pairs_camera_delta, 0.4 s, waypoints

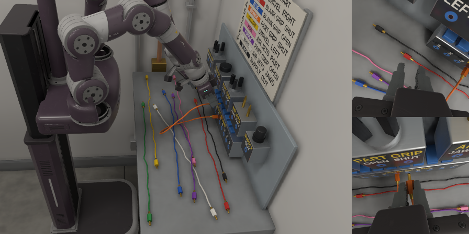R 146 -61 1184, 44 61 66, 19 66 -73, 15. L 72 -152 1346, 35 51 78, 52 59 -62, 24. Base. Camera 888, 9 -75 -65

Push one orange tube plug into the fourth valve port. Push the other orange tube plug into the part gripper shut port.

R: position x=+2 y=-1 z=-1 rotation rx=+0.0 ry=+0.1 rz=-0.1 grip=-14 | L: position x=-1 y=-1 z=+1 rotation rx=+0.2 ry=-0.2 rz=+0.0 | base forward=+0 left=+0 turn_left=+0.0
